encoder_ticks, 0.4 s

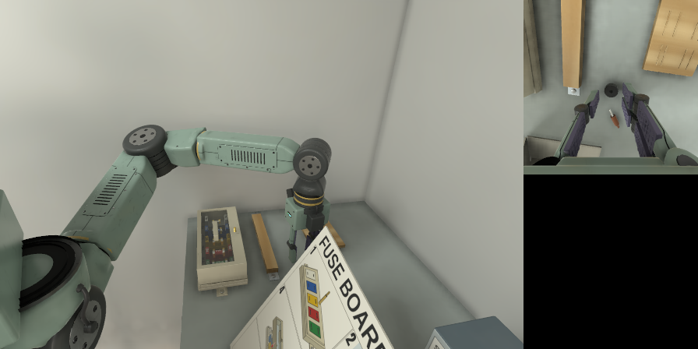R joints -52 109 83 105 70 92 -128, 699 -23 51, 0 0 -100, 96 -27 0, 38. Torso joints 581. Base. Camera 317 -375 524, 52 72 -46, 81 -58 2
1451,3289,2987,3239,2842,3095,587,38,581,0,0,2048

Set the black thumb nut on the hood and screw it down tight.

1454,3273,3011,3253,2863,3074,580,38,581,0,0,2048
